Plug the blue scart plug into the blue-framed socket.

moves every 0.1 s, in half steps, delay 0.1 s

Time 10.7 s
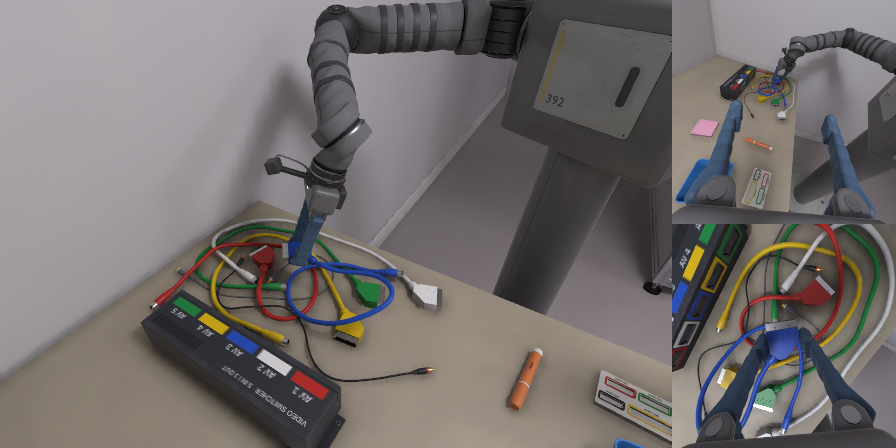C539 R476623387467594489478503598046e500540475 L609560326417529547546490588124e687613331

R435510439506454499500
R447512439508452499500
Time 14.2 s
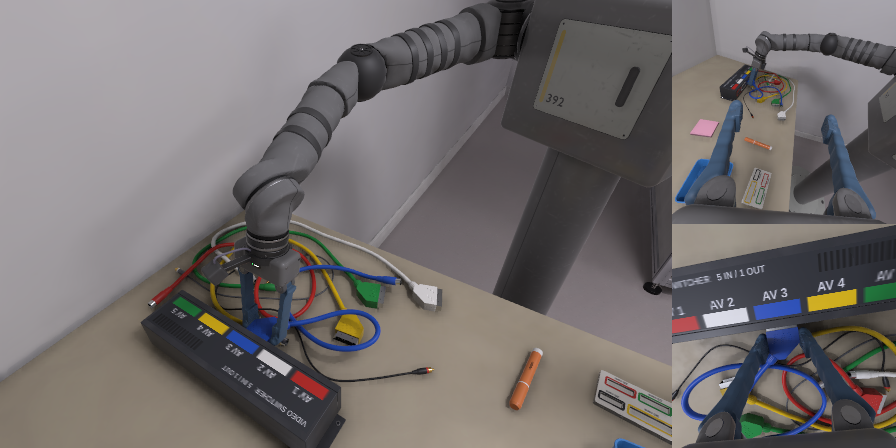C539 R468634351488598483415499553046e511551435 L609560327417529547546490588124e687613331

R485500479
R487500482
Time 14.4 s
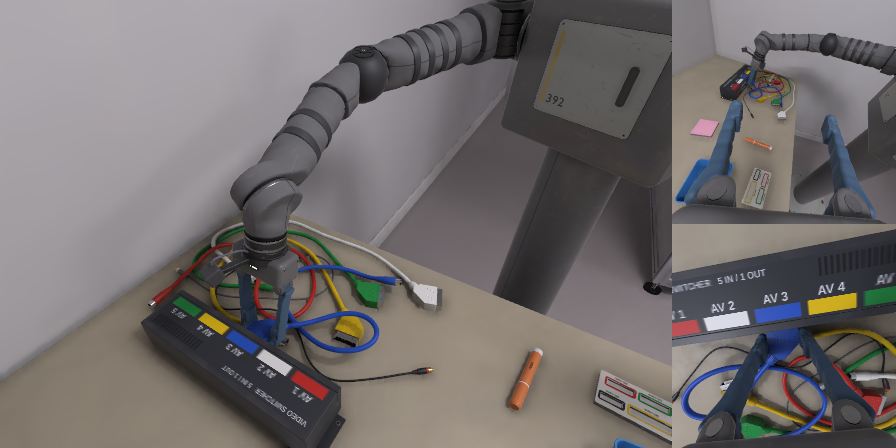C539 R468634350488598483416499554046e512551434 L609560327417529547546490588124e687613331

hold
hold
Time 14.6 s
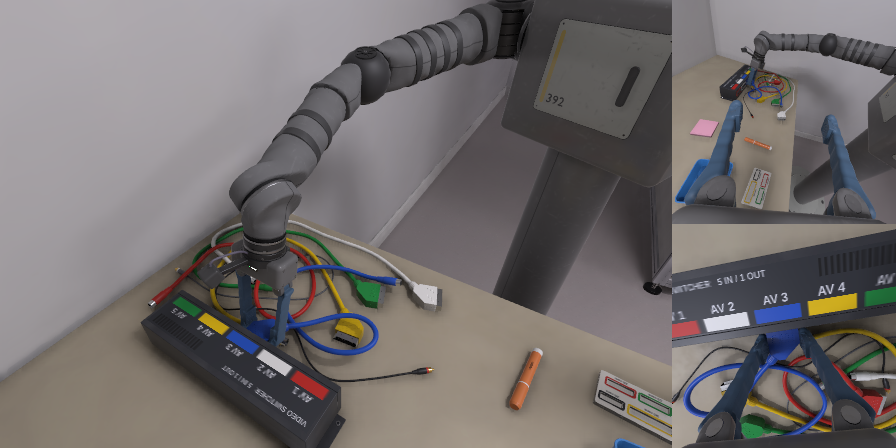C539 R467634350488598483416499554046e513551433 L609560327417529547546490588124e687613331

R491498491
R497498495
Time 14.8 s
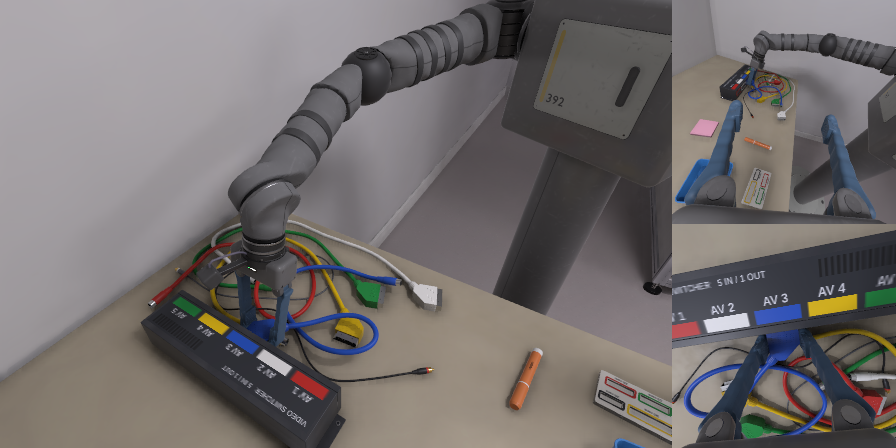C539 R467634350488598483416499554046e513551433 L609560326417529547546490588124e687613331

R500498500
R501498504
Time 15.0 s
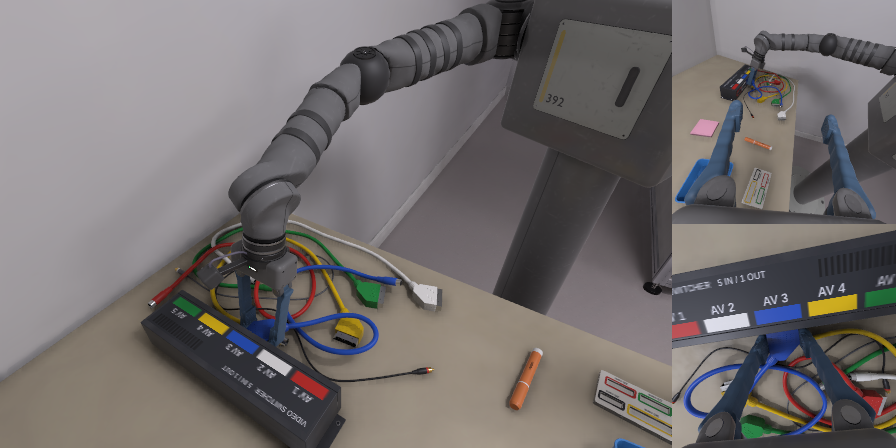C539 R467634350487598482416499554046e512551434 L609560326417529547546490588124e687613332

R503498505
hold
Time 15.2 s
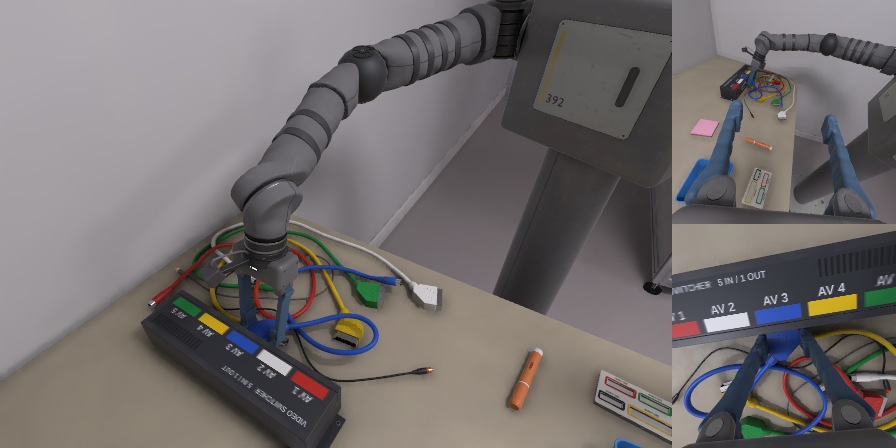C539 R467634350487597482416499554046e511551435 L609561326417529547546490588124e687613332

R504498503
hold
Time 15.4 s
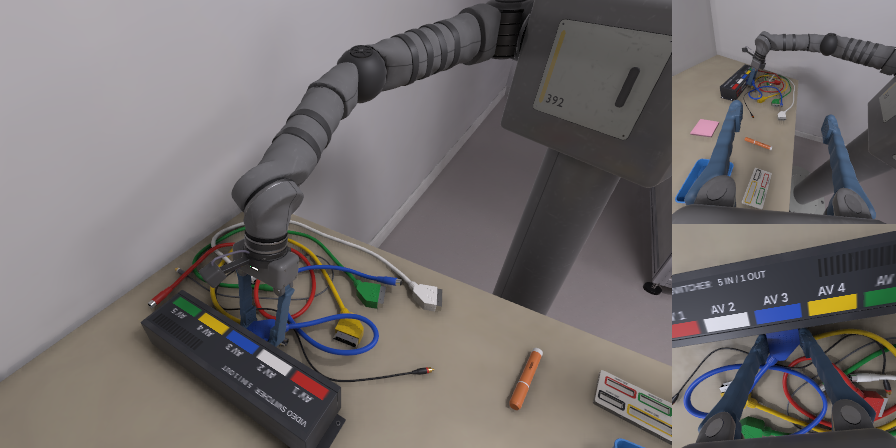C539 R467634350487597482416499554046e511551435 L609561326417529547546490588124e687613332

hold
R500500500
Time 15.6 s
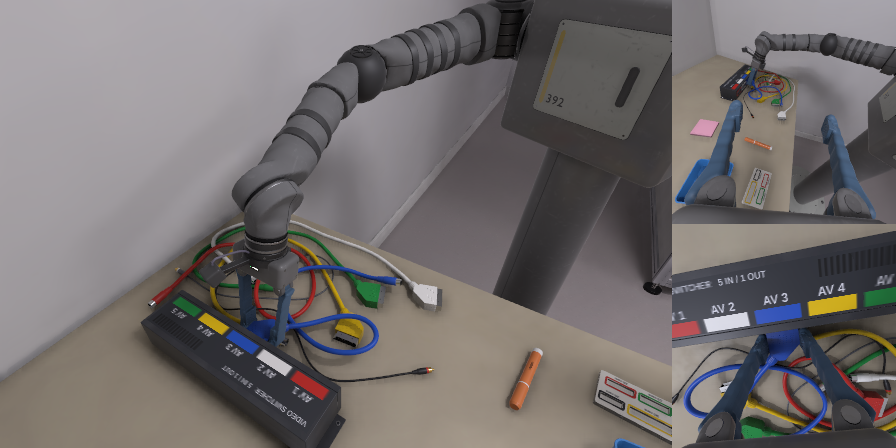C539 R467634350487597482416499554046e511551435 L609561326417529547546490588124e687613331

hold
R500500502500500500500
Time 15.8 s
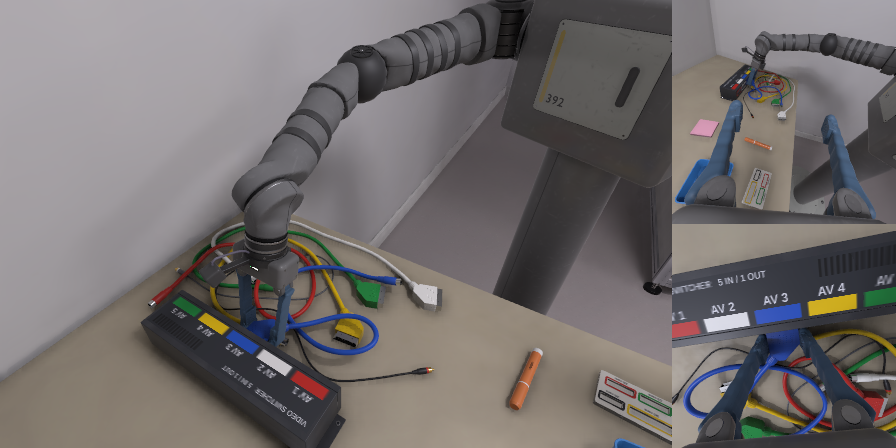C539 R467634350487597482416499554046e511551435 L609560326417529547546490588124e687613331

hold
R500500502500500500520
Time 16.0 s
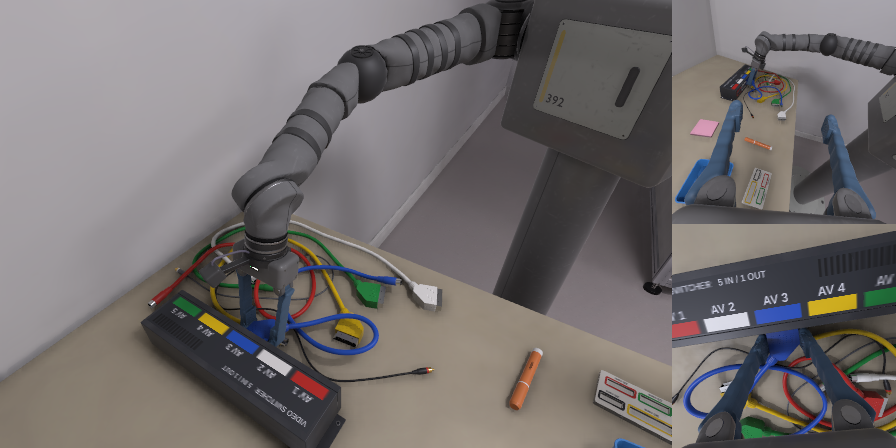C539 R467634350487597482416499554046e511551435 L609560326417529547546490588124e687613331

hold
hold
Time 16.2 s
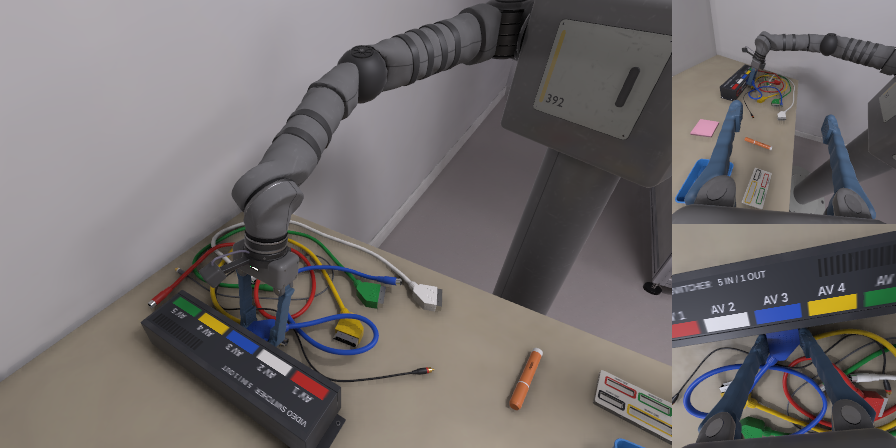C539 R467634350487597482416499554051e511551435 L609560326417529547546490588124e687613331

hold
hold
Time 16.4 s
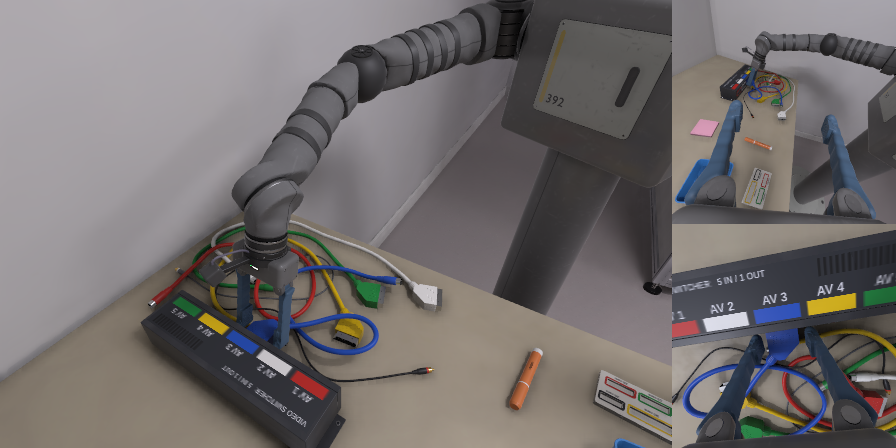C539 R467634350487597482416499554066e511551435 L609560326417529547546490588124e687613331

hold
R502492502500500500540
R507472509500500500540
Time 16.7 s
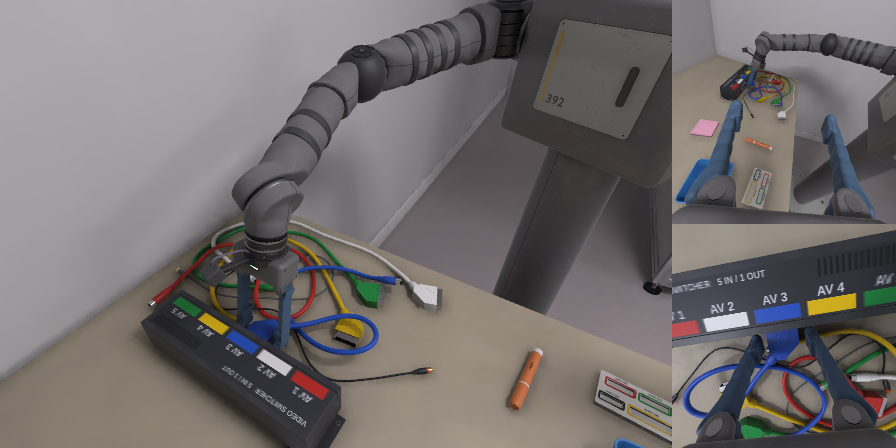C539 R467634350487597482416499554071e511551436 L609560326417529547546490588124e687613331

R511446518500500500540
R518424529500500500519
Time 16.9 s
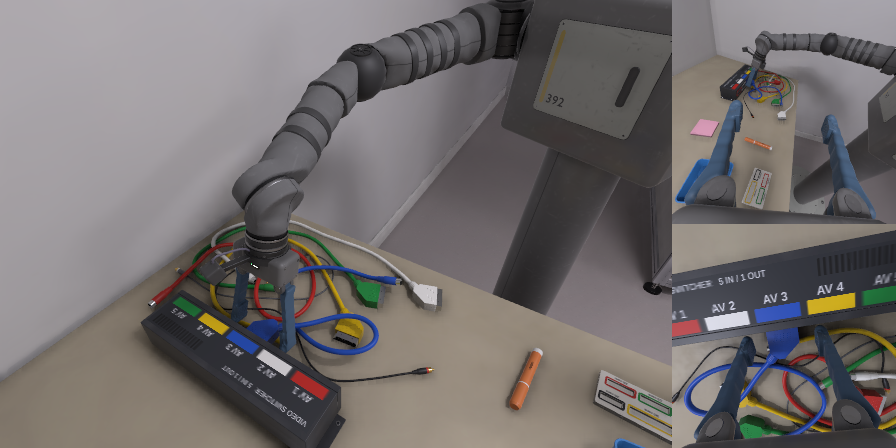C539 R468630352487597482416499554121e509548438 L609560326417529547546490588124e687613331

R524414536
R529410543
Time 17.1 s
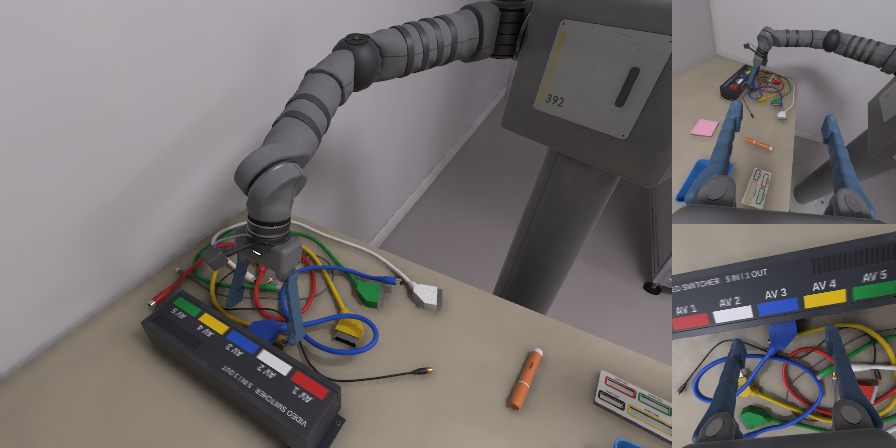C539 R470623355486597481416498554124e507543444 L609560326417529547546490588124e687613331

R531414546
R527426543
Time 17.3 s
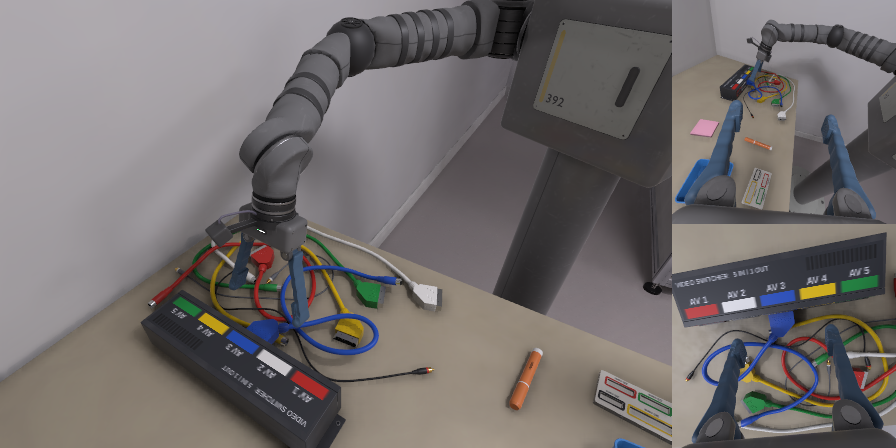C539 R472617357486597481416498554124e504537450 L609560326417529547546490588124e687613332

R521446534
R513470520
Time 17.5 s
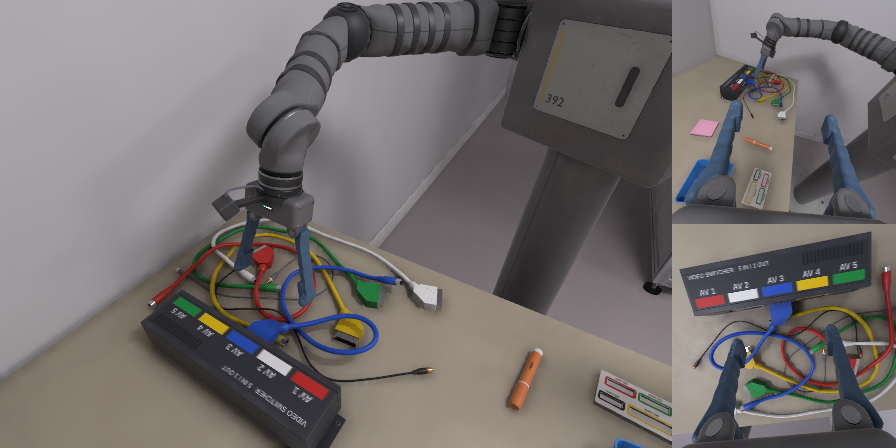C539 R475609362486597481416498554124e503533454 L609560326417529547546490588124e687613332

hold
R502496502
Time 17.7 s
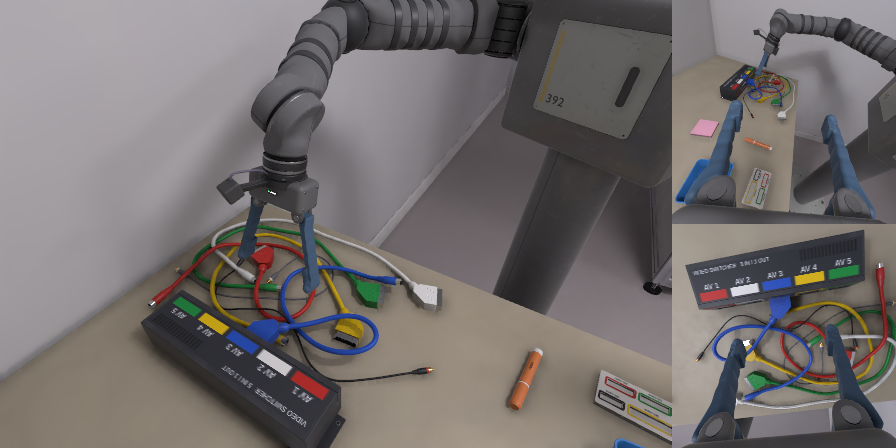C539 R475608363486597481416498554124e503532456 L609560326417529547546490588124e687613332

hold
hold
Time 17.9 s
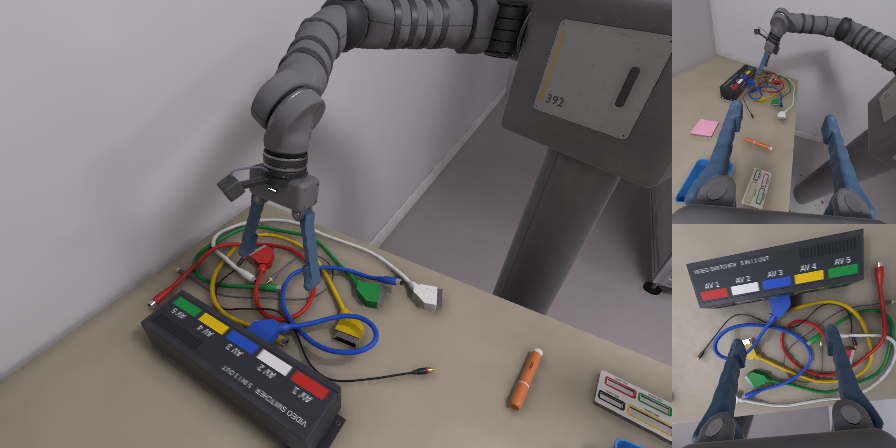C539 R475608363487597481416499554124e503532456 L609560326417529547546490588124e687613331

hold
hold
